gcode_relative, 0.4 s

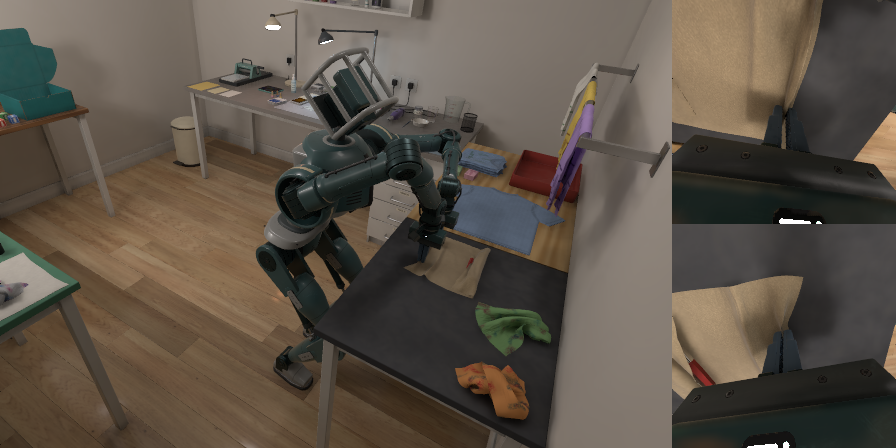R 357 39 775, 1 1 -100, -100 1 -1, 2. L 358 173 776, 0 -1 -100, -100 0 0, 7. Base. Camera 576 -1010 1592, -39 73 -57, 86 50 6

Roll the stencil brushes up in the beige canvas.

T1 G91 G1 X19.9 Y-0.2 Z43.7 A5.5 B-1.7 C0.4 S1.2
T2 G91 G1 X16.9 Y-1.0 Z42.9 A-5.2 B-2.4 C-0.3 S6.1
